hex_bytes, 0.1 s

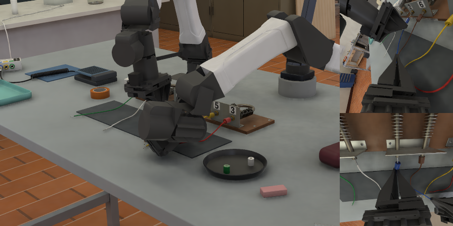R -32 448 1320, 11 99 -2, 79 -10 -61, 4. L -26 422 1182, -45 32 84, 56 83 -1, 1. Camera 1293, -1 33 94, 100 4 0

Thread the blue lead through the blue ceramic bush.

8008008008018047F4F15800800800800800800FFF
